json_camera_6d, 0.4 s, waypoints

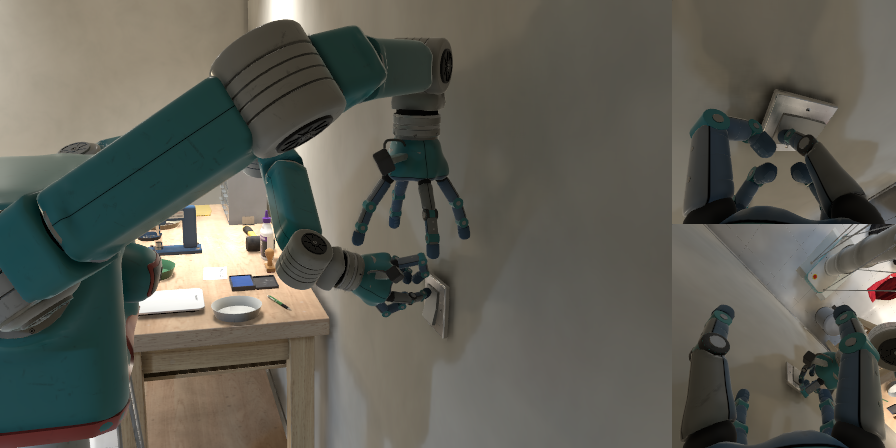R 99 13 873, -1 97 25, -24 -24 94, 126, tips 0 -73 123, 72 0 123, 0 72 123, -72 0 123. L 141 108 1075, 88 26 39, 16 61 -77, 6, tips 0 0 123, 19 0 91, 0 -19 91, -19 0 91. Camera 1585, 1 -97 -25
{"right": {"position": [0.099, 0.013, 0.873], "rotation": [-0.972, 0.049, -0.232, -0.237, -0.243, 0.941], "gripper": 0.126, "thumb": [0.000, -0.073, 0.123], "index": [0.072, 0.000, 0.123], "middle": [0.000, 0.072, 0.123], "ring": [-0.072, 0.000, 0.123]}, "left": {"position": [0.141, 0.108, 1.075], "rotation": [0.440, -0.748, -0.497, 0.163, 0.611, -0.775], "gripper": 0.006, "thumb": [0.000, 0.000, 0.123], "index": [0.019, 0.000, 0.091], "middle": [0.000, -0.019, 0.091], "ring": [-0.019, 0.000, 0.091]}}

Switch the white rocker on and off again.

{"right": {"position": [0.099, 0.013, 0.873], "rotation": [-0.972, 0.050, -0.232, -0.237, -0.243, 0.941], "gripper": 0.126, "thumb": [0.000, -0.073, 0.123], "index": [0.072, 0.000, 0.123], "middle": [0.000, 0.072, 0.123], "ring": [-0.072, 0.000, 0.123]}, "left": {"position": [0.140, 0.109, 1.076], "rotation": [0.440, -0.748, -0.497, 0.162, 0.611, -0.775], "gripper": 0.006, "thumb": [0.000, 0.000, 0.124], "index": [0.019, 0.000, 0.092], "middle": [0.000, -0.019, 0.091], "ring": [-0.019, 0.000, 0.092]}}
